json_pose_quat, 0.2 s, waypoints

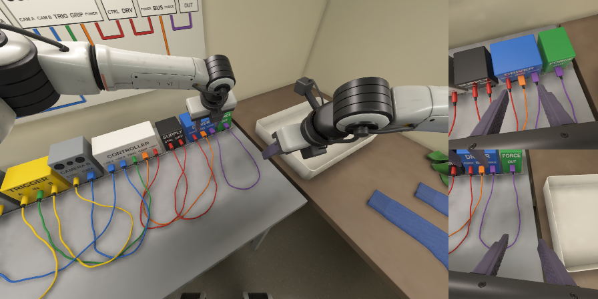R 463 -150 142, 45 14 -88, 29 -96 -1, 60. L 606 62 121, 44 19 -88, 41 -91 0, 60. Base. Head 0 48. Camera 149 0 502, 67 0 -74, 0 -100 0
{"right": {"position": [0.463, -0.150, 0.142], "rotation": [0.041, -0.960, -0.138, -0.239], "gripper": 0.060}, "left": {"position": [0.606, 0.062, 0.121], "rotation": [0.049, -0.948, -0.202, -0.242], "gripper": 0.060}, "base": [0.000, 0.000, 0.000], "head": [0.001, 0.837]}

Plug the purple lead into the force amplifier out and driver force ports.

{"right": {"position": [0.433, -0.148, 0.160], "rotation": [0.001, -0.974, -0.001, -0.227]}, "left": {"position": [0.542, 0.089, 0.148], "rotation": [0.032, -0.964, -0.135, -0.227]}, "head": [0.002, 0.837]}
